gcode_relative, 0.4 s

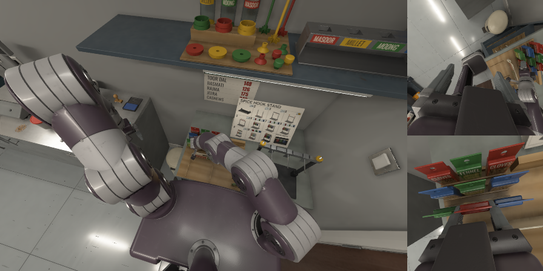R 480 146 97, 47 0 -88, 0 -100 -1, 62. L 255 423 391, 0 1 -100, 76 -65 0, 94. Base. Camera 10 20 981, 52 12 -85, 24 -97 0

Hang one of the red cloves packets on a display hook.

T1 G91 G1 X-2.7 Y-2.6 Z105.1 A0.6 B0.5 C0.2 S56.8
